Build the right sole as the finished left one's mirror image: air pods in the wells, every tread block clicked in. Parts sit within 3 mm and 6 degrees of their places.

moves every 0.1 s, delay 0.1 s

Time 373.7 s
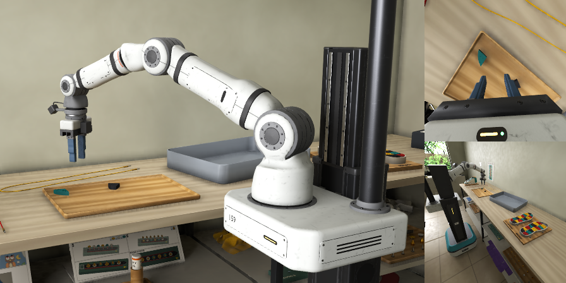C511 R390596664500600500533500594040e464514613

R477527486500506501500
R488524493500505500500
R494519497500503500500
R498513499
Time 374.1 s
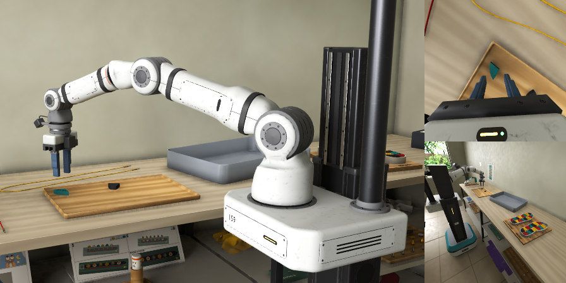C511 R383606660501600500540500592040e459524612

R499508500500501501500
hold
hold
hold
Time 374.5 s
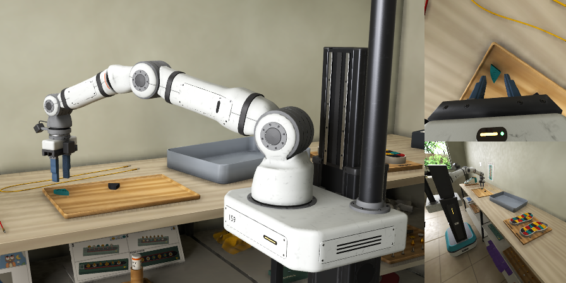C511 R383608660500600500540500591040e459525612

hold
R501508500
R502516500
R502520500
R501517500500501500500
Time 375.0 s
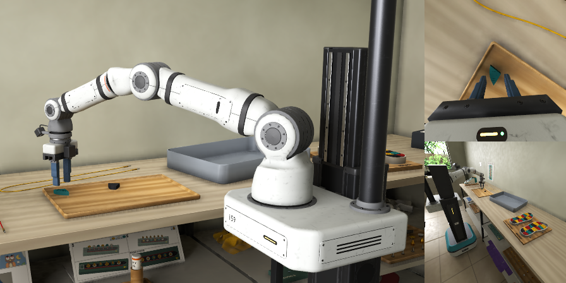C511 R383613660500600500540500591040e459527613

R501513500
R501509500
hold
hold
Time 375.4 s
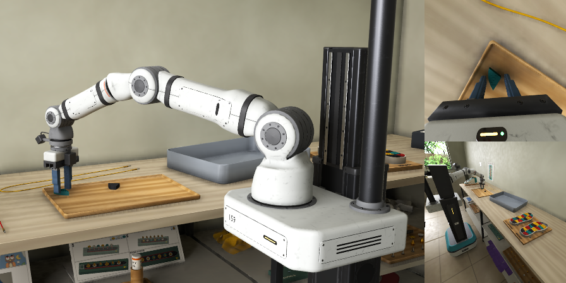C511 R384617660500600500541500591040e458528613

hold
hold
R500500500500500500484
hold
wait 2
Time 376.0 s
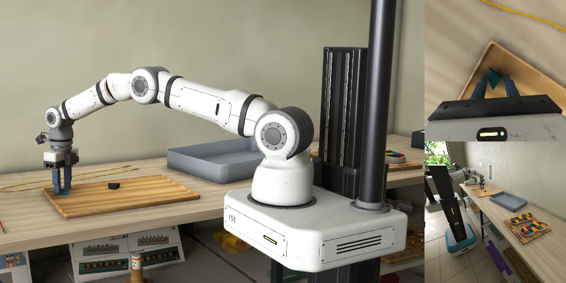C511 R383617660500600500541500591033e458529613

hold
hold
R500499500500500500496
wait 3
R500489501
R502476501
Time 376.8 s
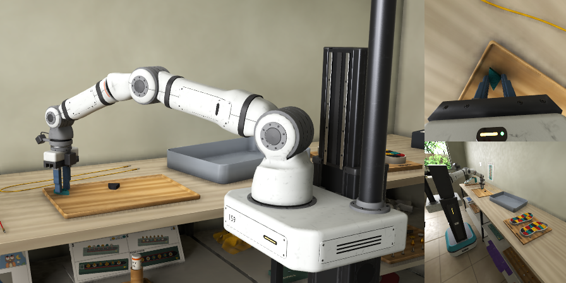C511 R383617660500600500541500591027e458529613

R507461504500503500500
R513455508500507500500
R521457514500511500500
R529464519500513499500
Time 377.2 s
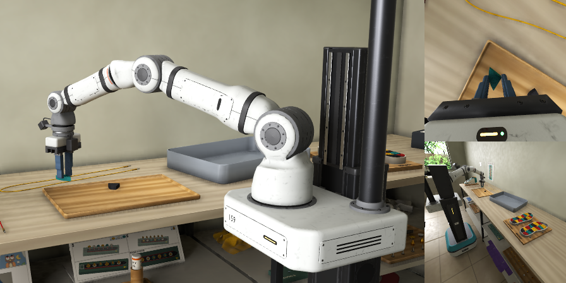C511 R386604662500600500545500589027e461519613

R537476525499514499500
R538486526499513500500
R526494518500509500500
R510497507
